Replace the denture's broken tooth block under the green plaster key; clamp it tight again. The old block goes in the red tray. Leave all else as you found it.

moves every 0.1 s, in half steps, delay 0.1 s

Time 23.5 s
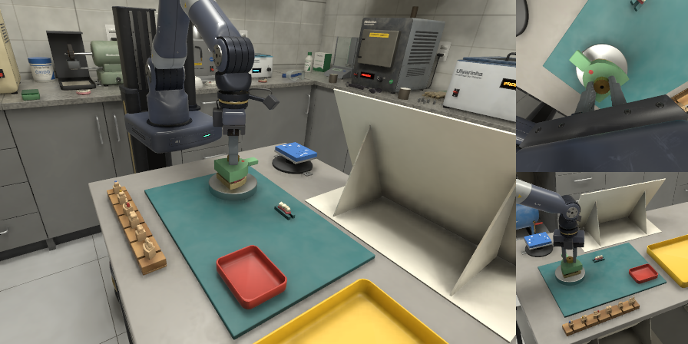C528 R491573403500600500522500402027e453468462

R500498502498396500500
R500498502500394502500
R500498502500394500500
R500498502500394500500
R500498502498402500500
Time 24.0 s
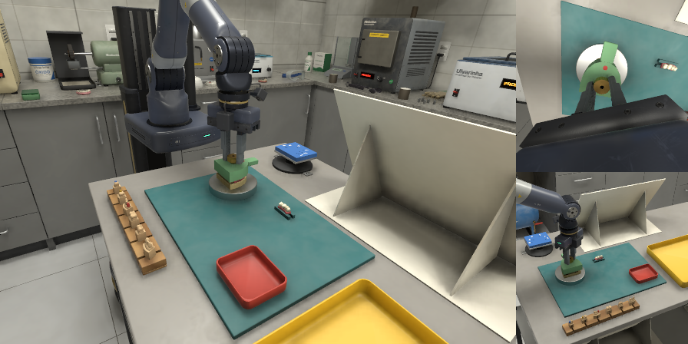C528 R491573403500600500594500465027e453468462

R500498502498418500500
R500498502500444500500
R498500502500474500500
hold
hold
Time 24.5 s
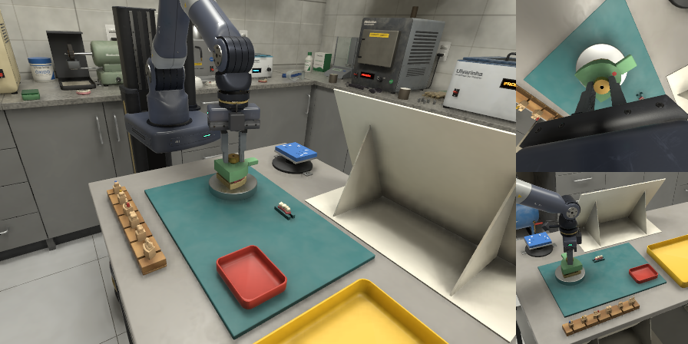C528 R491573403500600500596500528027e453468462

R500500502500500500510
hold
hold
R498498500
R498498500500516500500
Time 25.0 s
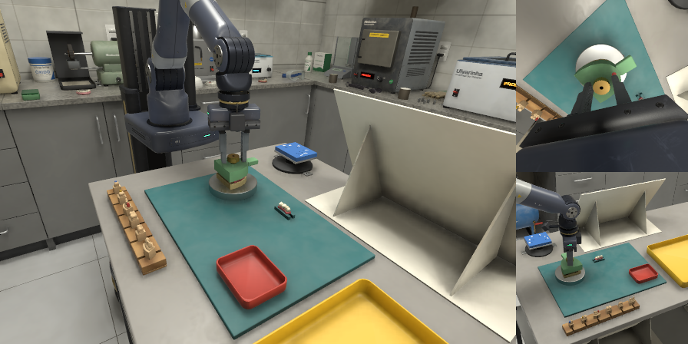C528 R491573403500600500596500528037e453468462

R498498500500542500500
R498498502500570500500
R498498502500590500500
R498498502500600500500
R498498500500604498500
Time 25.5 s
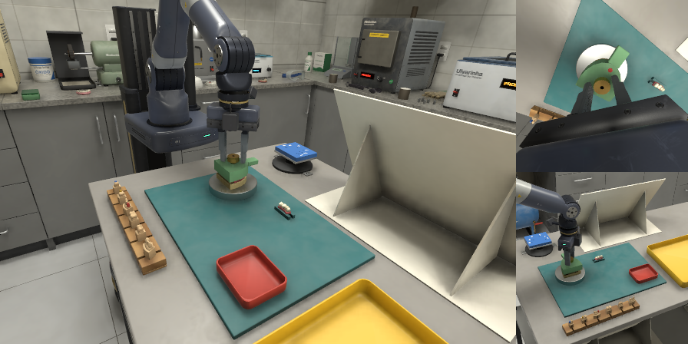C528 R491573403500600500598500480037e453468462

R500500500500608498500
R500500502500606500500
R498498502500604500500
R498498500500606498500
R498498500500604498500
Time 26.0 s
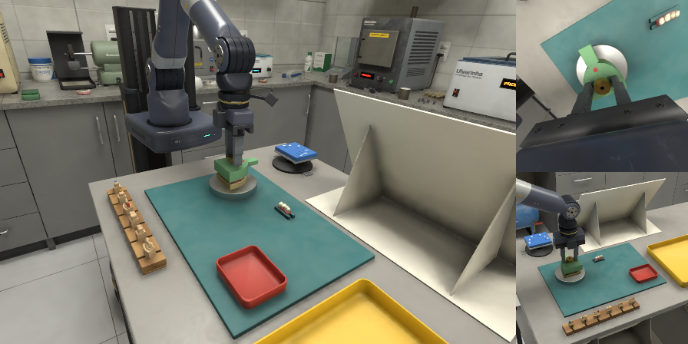C528 R491573403500600500536500407037e453468462

R498498502502606500500
R498498502502604500500
R500500500500604498500
R500500500500604498500
R498498502500604500500
